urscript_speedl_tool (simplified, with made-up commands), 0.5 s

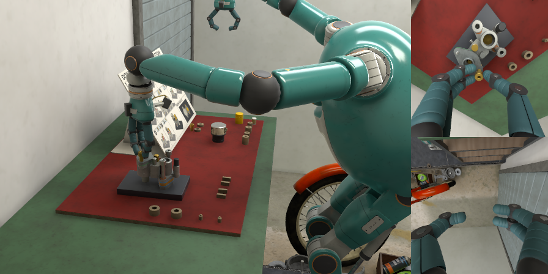R 84 312 1931, -1 100 0, -98 -1 18, 42, tips 0 -30 129, 12 29 130, -12 29 130. L -153 476 1036, 0 100 1, 52 1 -86, 12, tips 0 15 145, 12 -14 146, -12 -14 147. Base. Camera 610, 1 39 92, 100 -2 0

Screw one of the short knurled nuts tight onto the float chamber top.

right: speedl(in_tool([0.000, 0.000, 0.000, 0.00, 0.00, 0.00]), a=5)
right: rq_move(170)
right: set_thumb([0.000, 0.000, 0.000])
right: set_index([0.000, 0.000, 0.000])
right: set_middle([0.000, 0.000, 0.000])
left: speedl(in_tool([-0.005, 0.009, -0.001, -0.01, 0.00, 2.14]), a=5)
left: rq_move(255)
left: set_thumb([0.000, -0.019, -0.008])
left: set_index([0.000, 0.014, -0.006])
left: set_middle([0.000, 0.015, -0.006])
set_base([0.000, 0.000, 0.000])
